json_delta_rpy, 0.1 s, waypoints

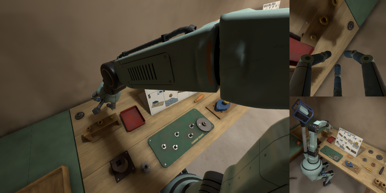R 390 328 167, 34 41 -84, 77 39 51, 40, tips 0 -28 146, 24 14 147, -25 14 146. Base. Camera 67 196 557, 62 -12 -78, -19 -98 0

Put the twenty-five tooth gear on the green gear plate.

{"arm": {"position": {"x": 19.4, "y": 92.9, "z": -30.7}, "rotation": {"roll": -4.1, "pitch": 10.3, "yaw": 1.3}, "grip": 0.29, "thumb": {"thumb_x": 0.0, "thumb_y": -0.4, "thumb_z": -0.1}, "index": {"index_x": 0.0, "index_y": -0.6, "index_z": 0.0}, "middle": {"middle_x": 0.6, "middle_y": -0.4, "middle_z": 0.2}}, "base": {"forward": 0.1, "left": 0.4, "turn_left": 0.0}}
